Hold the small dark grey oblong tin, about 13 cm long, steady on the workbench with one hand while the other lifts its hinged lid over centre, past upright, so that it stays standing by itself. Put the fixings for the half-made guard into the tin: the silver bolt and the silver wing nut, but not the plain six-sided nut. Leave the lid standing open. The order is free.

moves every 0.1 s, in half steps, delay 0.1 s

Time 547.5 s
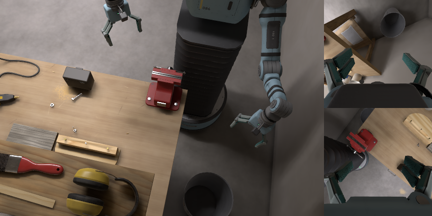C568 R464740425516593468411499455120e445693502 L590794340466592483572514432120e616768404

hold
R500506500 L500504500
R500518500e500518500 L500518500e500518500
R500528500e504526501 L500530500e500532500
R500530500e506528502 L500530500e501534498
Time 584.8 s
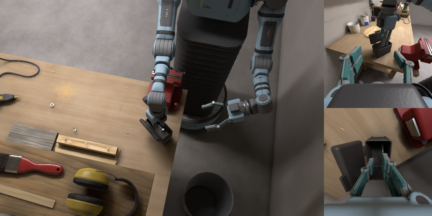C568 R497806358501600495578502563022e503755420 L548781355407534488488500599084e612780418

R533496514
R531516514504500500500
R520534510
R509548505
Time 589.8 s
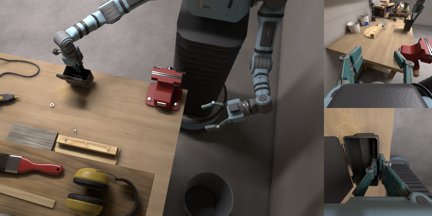C568 R400809428502600500522500597002e445753467 L548781355407534488488500599084e612780418

hold
hold
R499512497498498499500
R500526496
R500524496
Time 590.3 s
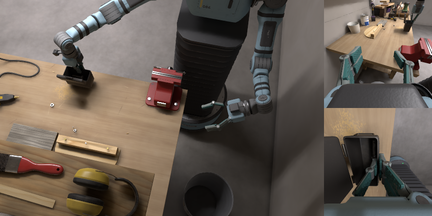C568 R401811428503600499522500598002e445753467 L548781355407534488488501599084e612780418

R499516497499500502516
R500508500
hold
hold
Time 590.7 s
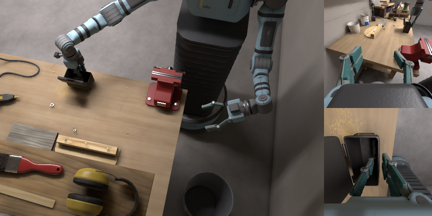C568 R400814427503600499522500598022e446754465 L548781355407534488488500599084e612780418

hold
hold
R500478500
R503454499
R505432491499498504500
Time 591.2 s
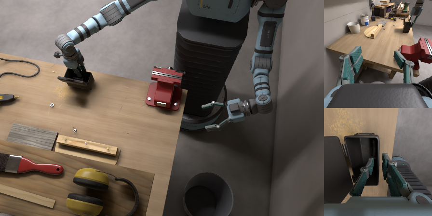C568 R400813427503600499521501598022e446753466 L548781355407534488488500599084e612780418

R511422481497494509500
R521426465491488518500
R528434453489484524500
R533440446488480526500
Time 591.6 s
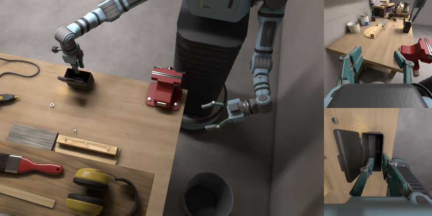C568 R402798423494600496517505598022e444752470 L548781355407534488488500599084e612780418

R532442443488480527500
R530450441488480527500
R526460437488482527500
R522470436490480528500
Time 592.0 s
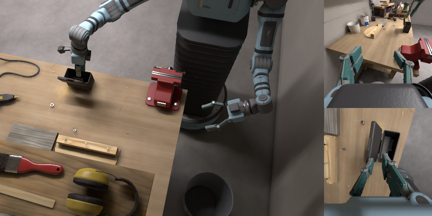C568 R409786412475596486501515599022e445755470 L548781355407534488488500599084e612780418

R518478434491480531500
R514484435493480531500
R510486433493480531509
R501486428497480531500
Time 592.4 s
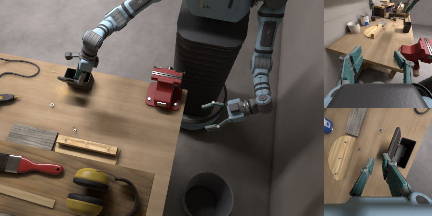C568 R412781400460589477486519597022e451761462 L548781355407534488488501599084e612780418

R494486423502480530519
R487486420505480532500
R480484420505480534507
R472484419507480533500
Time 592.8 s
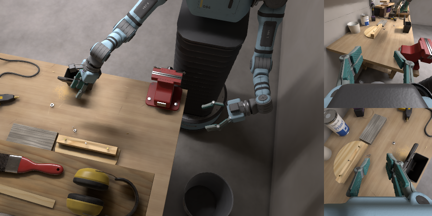C568 R411778383445578470466513593043e461764449 L548781355407534488488501599084e612780418

R465484421512482530500
R460486423515482529500
R459486427514482526500
R468488443509486521500
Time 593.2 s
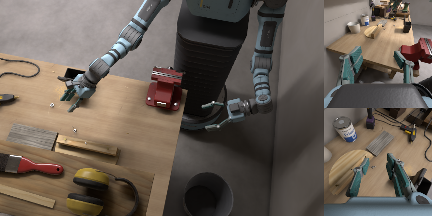C568 R404775366434568468453495588046e468756435 L548781355407534488488501599084e612780418

R479490460507490515500
R489494479
hold
R498498499
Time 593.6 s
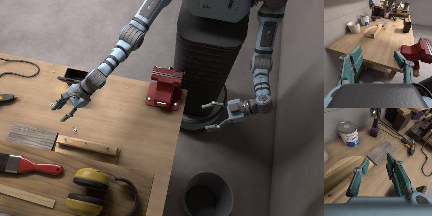C568 R399774357429563468448484584046e470744427 L548781355407534488488500599084e612780418

hold
hold
hold
hold
